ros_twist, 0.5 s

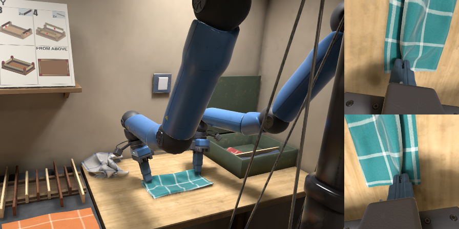R 485 -30 32, -27 14 -95, 96 2 -27, 3. L 487 187 31, -27 -20 -94, -96 3 27, 3. Base. Camera -424 577 549, 85 -45 -26, -45 -89 5

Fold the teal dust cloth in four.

right_twist: {linear: {x: 0.004, y: 0.000, z: -0.007}, angular: {x: 0.00, y: 0.02, z: 0.00}}
right_gripper: {position: 0.003}
left_twist: {linear: {x: 0.004, y: -0.001, z: -0.008}, angular: {x: 0.00, y: 0.01, z: 0.00}}
left_gripper: {position: 0.003}
cmd_vel: {linear: {x: 0.000, y: 0.000}, angular: {z: 0.000}}
